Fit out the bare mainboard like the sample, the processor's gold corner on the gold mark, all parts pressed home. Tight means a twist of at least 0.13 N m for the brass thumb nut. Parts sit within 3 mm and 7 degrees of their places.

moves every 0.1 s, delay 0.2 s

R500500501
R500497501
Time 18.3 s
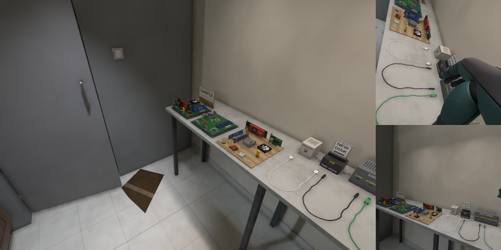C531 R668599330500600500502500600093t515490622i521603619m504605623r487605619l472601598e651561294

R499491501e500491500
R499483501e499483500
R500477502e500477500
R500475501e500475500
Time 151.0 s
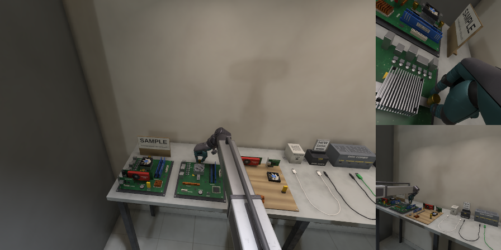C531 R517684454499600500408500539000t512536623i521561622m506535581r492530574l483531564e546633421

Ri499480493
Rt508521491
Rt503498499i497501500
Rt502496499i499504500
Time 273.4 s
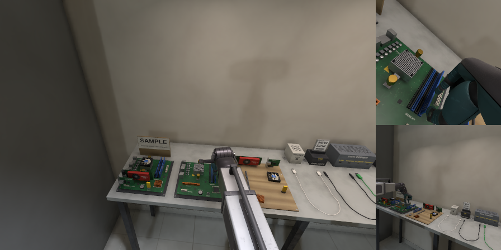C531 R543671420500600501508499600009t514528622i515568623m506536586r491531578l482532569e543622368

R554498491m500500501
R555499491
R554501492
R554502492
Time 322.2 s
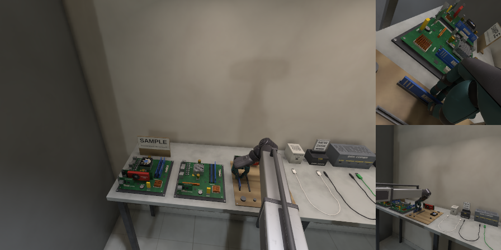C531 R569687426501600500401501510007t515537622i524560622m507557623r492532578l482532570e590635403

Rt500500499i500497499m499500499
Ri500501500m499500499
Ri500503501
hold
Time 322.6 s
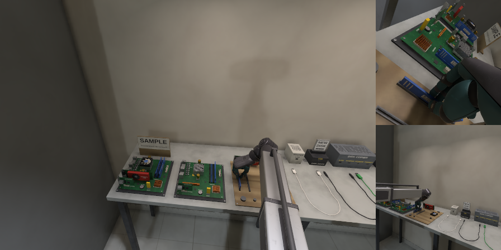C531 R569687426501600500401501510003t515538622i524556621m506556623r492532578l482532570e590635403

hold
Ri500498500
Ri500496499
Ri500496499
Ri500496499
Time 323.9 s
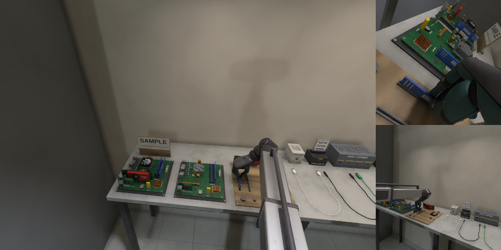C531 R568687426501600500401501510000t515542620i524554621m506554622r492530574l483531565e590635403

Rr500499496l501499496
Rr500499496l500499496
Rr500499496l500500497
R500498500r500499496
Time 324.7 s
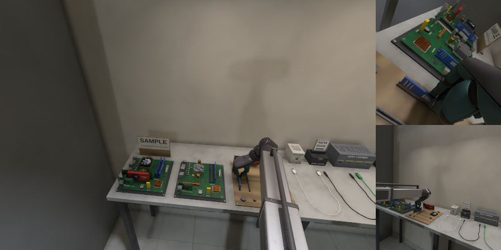C531 R568685426501600500401501510000t515542621i523553621m506553622r492529566l483531557e590633403

R471479509
R462479511
R457481513
R456488514
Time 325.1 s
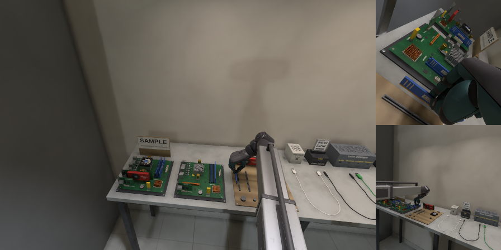C531 R556676430501600500401501510000t515542620i523553621m506553622r492529564l484531556e579625406

R456496514
R462505511
R472515508
R484519505
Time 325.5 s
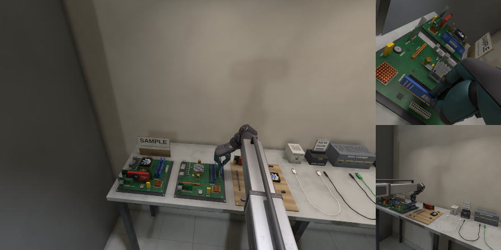C531 R539673435501600500401501510000t515542620i523553621m506553622r492529564l484531556e563623411

R493518503
R498512501
hold
R501501500
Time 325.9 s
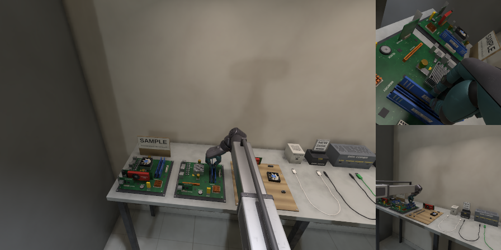C531 R532681437501600500400501510000t515542620i523553621m506553622r492529564l484531556e559630412

hold
hold
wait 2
R502500500t510547459
hold
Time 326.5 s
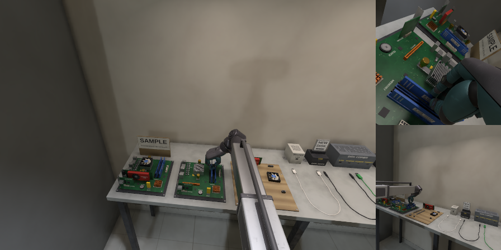C531 R532681437501600500401501510000t515542620i523553621m506553622r492529564l484531556e559630412

hold
hold
R501501500500499502500
R501502500500499503500
R501503501500499502500
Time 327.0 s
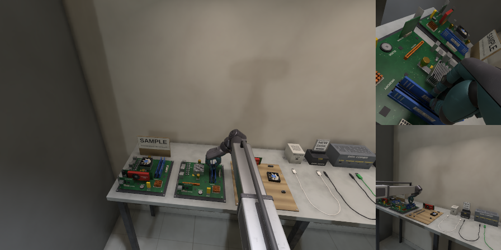C531 R533681437501600500400500510000t515542620i523553621m506553622r492529564l484531556e560630412

R501503501
R501503500
R500504500
R500504500
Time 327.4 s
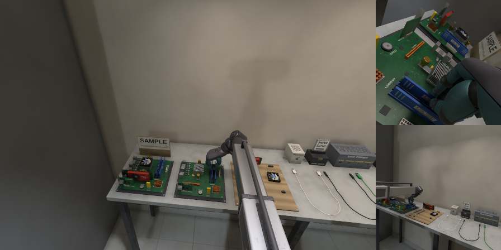C531 R533683437498600500400498509000t515542620i523553621m506553622r492529564l484531556e561632413

R501504500
R501504500
hold
hold
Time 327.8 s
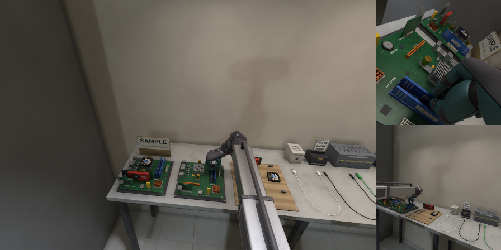C531 R533684437498600500400498508000t515542620i523553621m506553622r492529564l484531556e561633413

R501502500t510547460m497470478
R501501500
R499501501
R498501501
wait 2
R501502500
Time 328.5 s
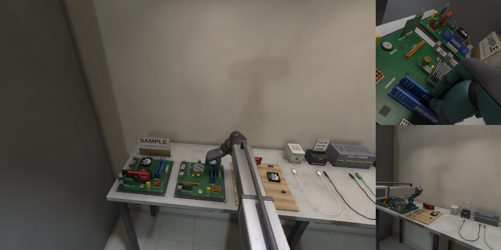C531 R532683437498600500400498509000t515541621i523553621m506553622r492529564l484531556e560632413

R502502500
R502503500
R502504500
hold
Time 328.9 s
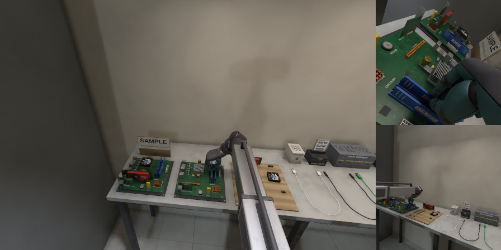C531 R533684437498600500400498509000t515542620i523553621m506553622r492529564l484531556e561633413

hold
R501504502
hold
R502506502
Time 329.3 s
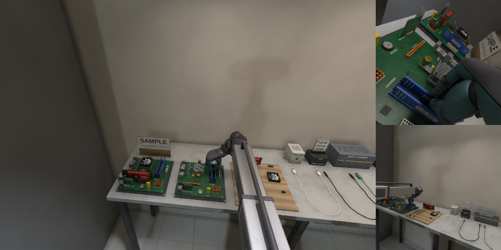C531 R533684437498600500400498509000t515542620i524553621m506553622r492529564l484531556e561633413

R502508502
R501510502
R501512502
R502513502t511548457i493472484m497472479
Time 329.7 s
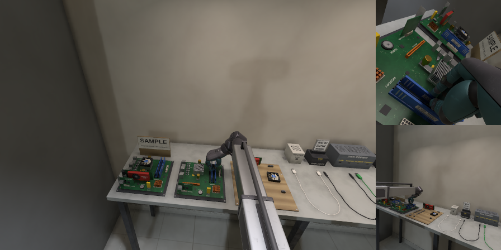C531 R533684437498600500400498509000t515542620i523553621m506553622r492529564l484531556e561633414

R502514502
R501514501499500500500
R501511500
R501505500
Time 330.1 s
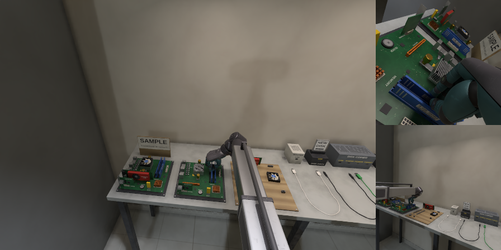C531 R533685438497600500400497508000t515542620i523553621m506553622r492529564l484531556e561635414

R500500500
R500499500
hold
hold
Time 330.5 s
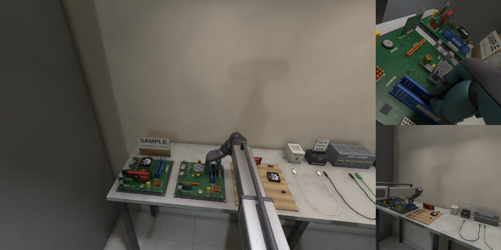C531 R533685437498600500400498509000t515542620i523553621m506553622r492529564l484531556e561634414

R499499500t505530483i496485494m498484491r500500499
R498498501t500501500i500501500m500501500r500500499
Rt500499500r499500500
Rr499500500
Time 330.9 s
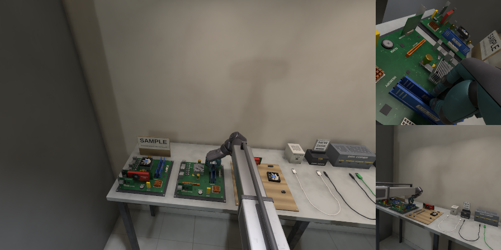C531 R532685437498600500400498509000t515540621i519554621m507553622r493529564l484531556e561634413

Rt500501499i501501501m500501500r500500499
Rt500501499r501500500
Rt500498498i500505501m500505500l500500501
Rt500495499i501506501m500506500r499501505l499500505
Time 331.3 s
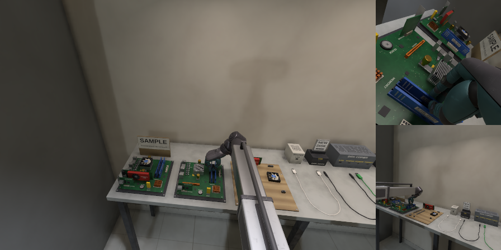C531 R532684437498600500400498509002t515537622i523555621m506555622r492528564l484531556e560633413

Rt500495500r499501505l500499507
R501498500t499495501l499501509
R501494500t499496502r499502507l500501505
R502491500t499496502r499502507l500501503
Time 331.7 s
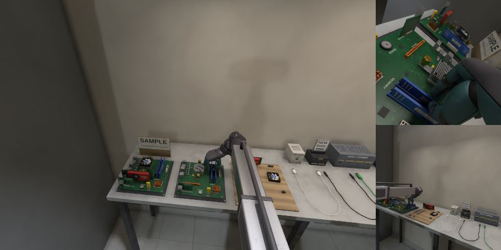C531 R532684437498600500400498509010t516535620i524561623m506561623r492529570l483530561e560633413

R501490500t500498502r500500505l500501502
R500492500t500501500r500501503l500501506
Rt500502500
hold
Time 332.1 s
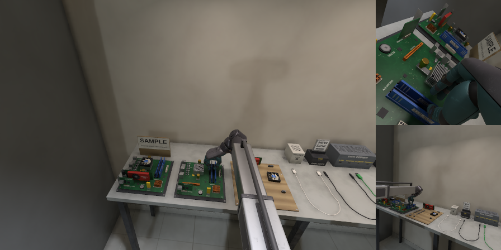C531 R532680437498600500400498509015t515531622i524561623m506561623r492531577l482531566e560630413

R501500500t500502500
Rt500501500
R502499500500501500500t500497500i500503500m500504500
R506496500500503500500t500493500i500507500m500507500
R516494499500508500500t500490500i500510500m500510500
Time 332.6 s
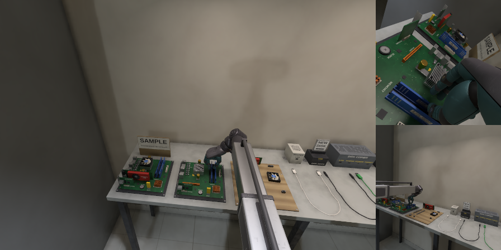C531 R532680437498600500401498510016t515532622i524563623m506563623r491532578l482532570e560629413

R530494498500516500500t500489500i500511500m500510500
R542496497500523499500t500489499i500511499m500511500
R550498496500527499500t500489500i500511499m500511500
R553499496500529500500t500489500i500511500m500511500
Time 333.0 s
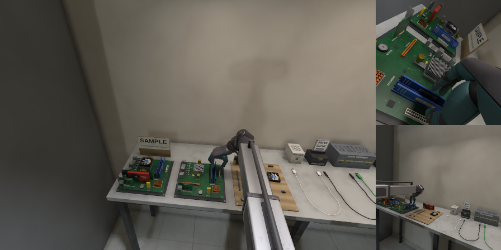C531 R547678436498600500407498537042t515519622i524576623m507577623r491532578l482532570e570627406

R554500497500530499500t500488500i500511500m500511500
R555502497500530499500t500490500i500509499m500509500
R555502496500530499500i500505499
R554503496500530499500
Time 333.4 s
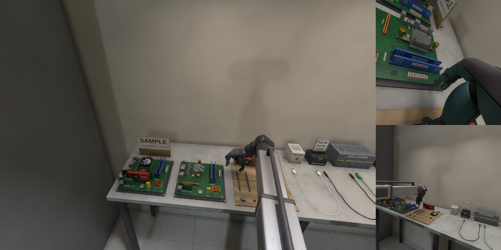C531 R568678435498600501429498570066t515507622i524588623m507588623r491532578l482532570e586627393

R554503497500530499500
R554504497499530499500
R555505497499530499500
R553505497500529499500
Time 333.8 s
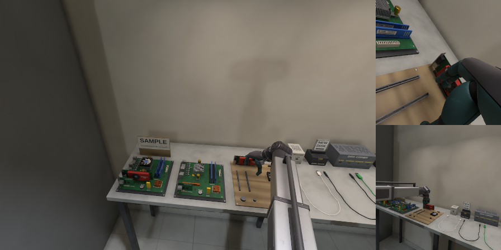C531 R592679433499600500468499595071t515504622i524590622m507591623r491532578l482532570e597628384

R550505497500528499500
R543506498499524499500
R530506499499516499500
R517505500500509499500
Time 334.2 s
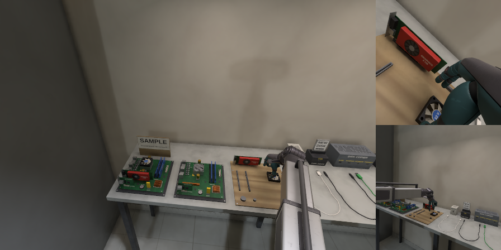C531 R614681432499600500508500600071t515504622i524590622m507591623r491532578l482532570e606630381

hold
R501501500
hold
hold
